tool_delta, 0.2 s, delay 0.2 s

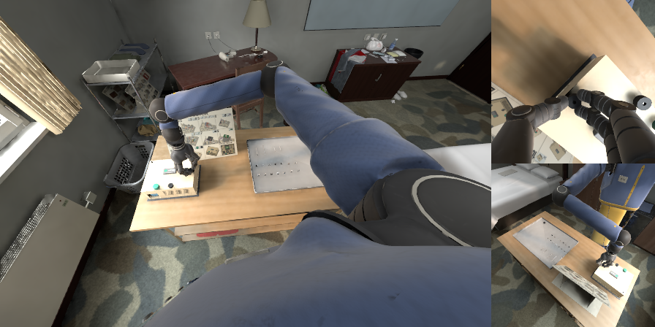R -300 723 508, 0 100 1, -69 1 -73, 11, tips 0 -19 175, 15 16 177, -15 13 177. Base. Head -26 53. Camera 1644, 0 80 60, 100 0 0

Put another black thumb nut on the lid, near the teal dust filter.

R502501502500501583489t500521491i500483493m500488496 B500500500
